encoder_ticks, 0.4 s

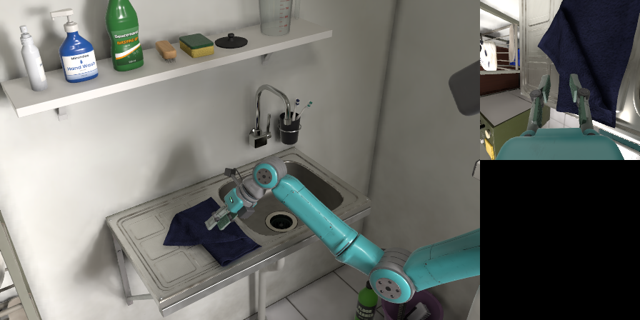R joints -22 37 84 19 -85 26, 1004 366 910, 38 51 -77, 12 -85 -51, 36. Camera 87 851 1790, 71 -44 -54, -54 -84 -2
1799,2466,2998,2270,1079,2345,36

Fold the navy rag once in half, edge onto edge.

1691,2610,2731,2004,1186,2325,37
